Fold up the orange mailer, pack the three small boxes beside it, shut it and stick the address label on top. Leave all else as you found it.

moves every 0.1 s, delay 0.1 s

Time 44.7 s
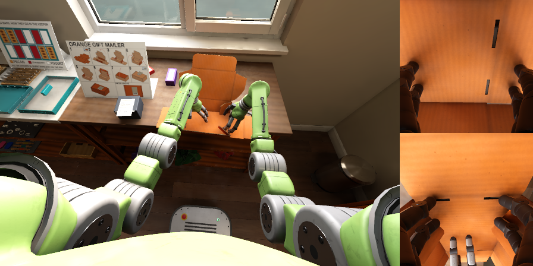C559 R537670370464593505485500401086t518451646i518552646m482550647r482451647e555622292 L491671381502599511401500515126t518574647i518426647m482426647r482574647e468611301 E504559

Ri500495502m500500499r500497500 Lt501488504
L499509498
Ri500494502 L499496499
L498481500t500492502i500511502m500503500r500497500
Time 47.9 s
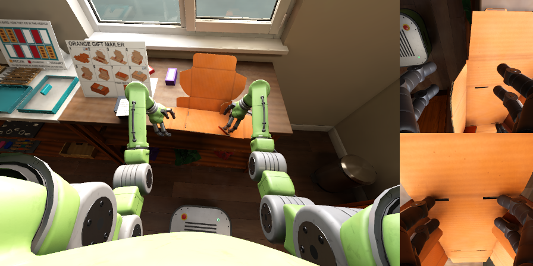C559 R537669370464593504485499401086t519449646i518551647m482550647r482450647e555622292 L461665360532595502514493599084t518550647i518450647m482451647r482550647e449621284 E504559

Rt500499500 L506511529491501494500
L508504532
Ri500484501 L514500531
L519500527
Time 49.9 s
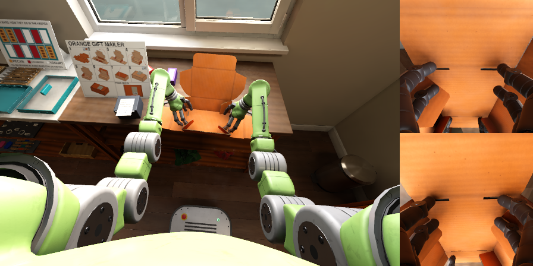C559 R537669370464593504485499401086t519449646i518551646m482550647r482449647e555622292 L482667378537593495515500599084t518550647i518450647m482451647r482550647e455613305 E504559

Rm500500499r500499500 Lm500498500
hold
hold
Rt500502501i500479501r500500499 L485502504
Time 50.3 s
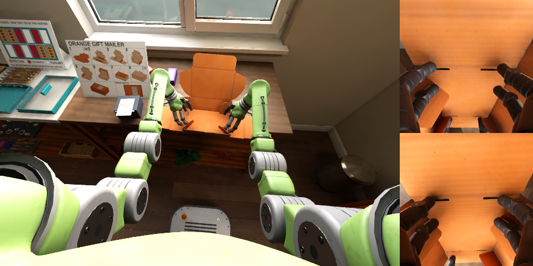C559 R537669370464593504485499401086t519449646i518551646m482549646r482449647e555622292 L482667378537593495515500599084t518550647i518450647m482451647r482550647e455613305 E504559

L470502508m500498499
L459502511
Rm500501500 L455501515500499502500m500500499
Rt500502500i500478500 L458501524501499508500m500501500
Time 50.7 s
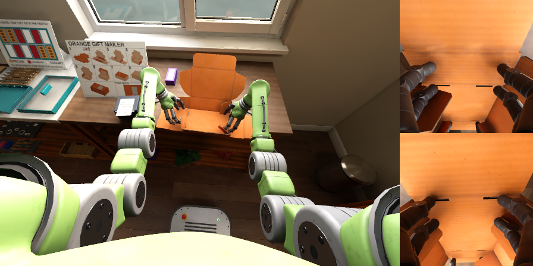C559 R537669370464593505485499401086t518450647i518551646m482550646r482450646e555622292 L465668382536593495514500599084t518550647i518450647m482449646r482550647e448610309 E504559

L468500533502500512500
L486500537502500511500
L504500535501500507500
Rr500500501 L520499520501500503500
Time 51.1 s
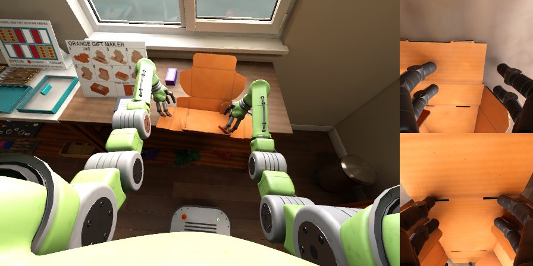C559 R538669370464593504485499401086t518449647i518551646m482550646r482450646e555622291 L458669396524597495514501599084t518550646i518450647m482450646r482550647e448598323 E504559

L528499502501500500500
Rt501502500i500477500m500501500 L520502484500500495500
L506500473500499492500
Ri500478501r500499500 L499501468499500491500
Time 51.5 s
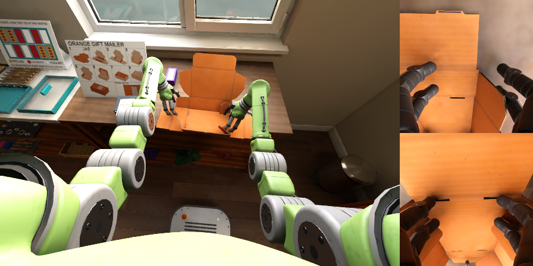C559 R537669370464593505485499401083t518450646i518549646m482550646r482450647e554622291 L465668391529595496514500599084t518550646i518450647m482450646r482551646e449604317 E504559

Ri500479501 L501502468499500492500
L512502473498500495500
Ri500482501 L523501480r500497500
Rt500503501i500483501 L530500488499501499500
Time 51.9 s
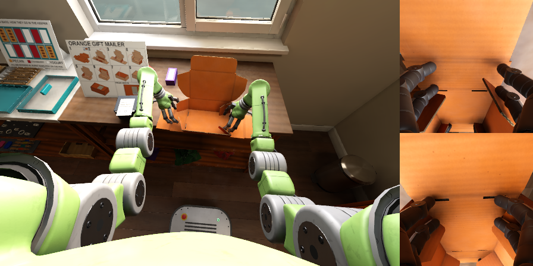C559 R538669370464593504486499401081t519449646i518546646m482550646r482451647e555622292 L470668380536593496513500599084t518550646i518450647m482450646r482552646e451612306 E504559

Ri500484501m500502500 L532500493
Rt500503501i500485501r500498499 L530499495r500498501
L526500496
Ri500486501 L520502498
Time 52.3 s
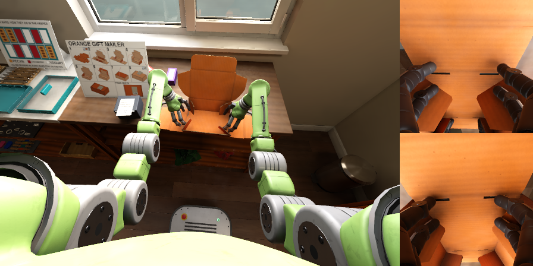C559 R537669370464593505485499401081t518450647i518547646m482551646r482450646e555622292 L482668377537593495514500599084t518550647i518450647m482450647r482548647e455613304 E504559

Ri500486502 L514504499
Ri500487502m500501500 L508506499r500501500
Ri500488502 L503508500r500502500
L501510500m500499500
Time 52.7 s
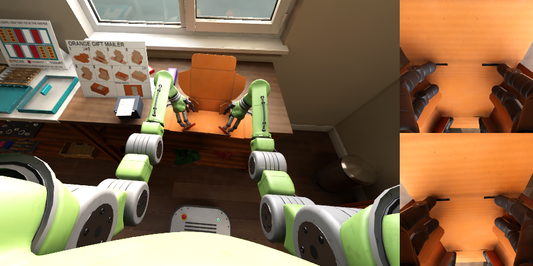C559 R537669370464593504485499401081t518450647i518547647m482551647r482449646e555622292 L485669377537593495514500599085t518550647i518449646m482450647r482548647e457614304 E504559

Ri500489501m500500501 L500513499r500503499
L500513499
Ri500491502r500500501 Li500502501r500503499
Rt500503500i500492502 Li500503502r500503500
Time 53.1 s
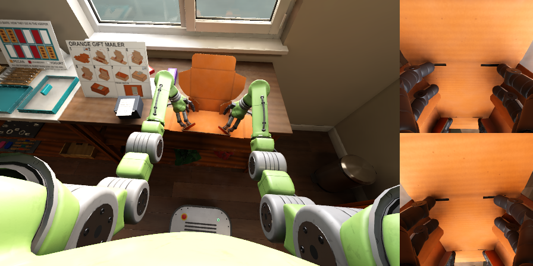C559 R537669371463593505485499401080t518450647i518546647m482550647r482449646e555622293 L485669378536593495514500599085t518549646i518448645m482450647r482549646e457613305 E504559

Ri500493502 Lr500503500
Ri500494501m500500499r500501500 Li500504502r500503500
Rt500502499 L500513498r500503500
R500512498i500495501 Li500505502
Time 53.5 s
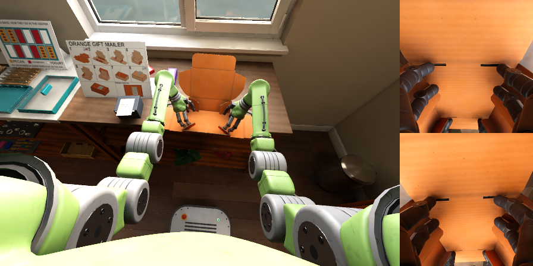C559 R537669371463593504485499401080t518451647i518546647m482550647r482450647e555622293 L485669378536593495514500599085t518549646i518448645m482450647r482550646e457613305 E504559

R500506498i500496502 Lt500501501i500505503
R502500497i500497502
R509496497502499501500t500500501i500499502m500502500r500499500 Lt501502501i500506503
R518495497t500498501i500502501 Li500507502
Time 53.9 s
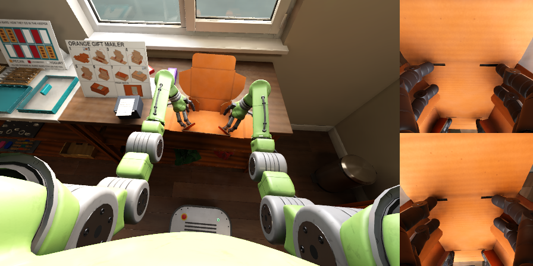C559 R539668369463593504486499401075t518452646i518543648m482549647r482451647e555622290 L485669378536593495514500599085t518548647i518447646m482450647r482550647e457613304 E504559

R527495496i500505499 Lt501504500i500508502
R532496496501501499500t500503500i500501498m500498500r500502500 Li500509502m500499500
R529493497501505498500t500509500i500495498m500491500r500508500 Lt501504500i500509502r500501500
R522489499500510497500t500512500i500491499m500488500r500512500 Lt501505500i500510502
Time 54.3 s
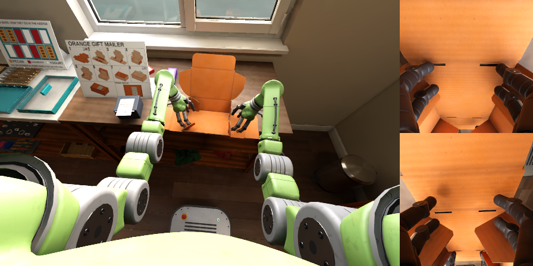C559 R551665367464593507483501402074t518454647i518544647m482548647r482453647e559622289 L485669377536593494514500599085t518548647i518447647m482450647r482551646e456613304 E504559

R512486502501514496500t500510500i500489500m500488500r500512500e500503495 Lm500498500e499506495
R504484504501517495500t500510500i500488500m500488500r500512500 Li500511502
R499484504501518495500t500511500i500488500m500488500r500512500 Lr500500501
R500483504501518495500t500512500i500488500m500488500r500512500 Lt501505500i500511502
